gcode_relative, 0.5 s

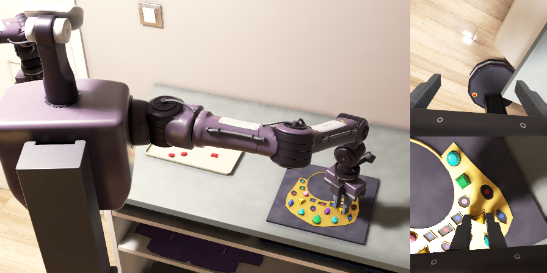R 176 -699 29, 0 0 -100, -77 -64 0, 21. L 477 193 200, 0 0 -100, 0 -100 0, 110. Base. Camera -1090 -348 1320, 78 2 -63, 0 -100 -3

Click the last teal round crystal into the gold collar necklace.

T1 G91 G1 X21.9 Y27.1 Z24.0 A0.0 B-0.1 C-0.3 S25.9
